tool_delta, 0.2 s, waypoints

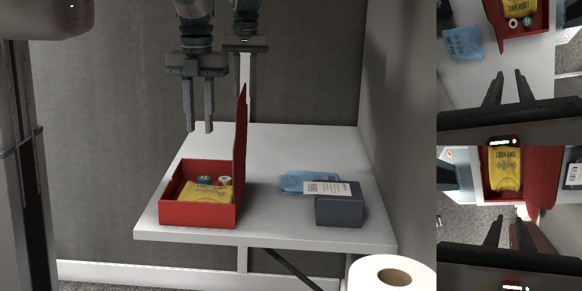R -41 374 1194, 3 100 -1, 96 -3 -29, 31. L 75 391 1582, 0 100 -1, -99 0 14, 29. Base. Camera 634, 0 33 94, 100 0 0

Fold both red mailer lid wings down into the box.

R498521497501500494500 L524495492500500500500 B500500500
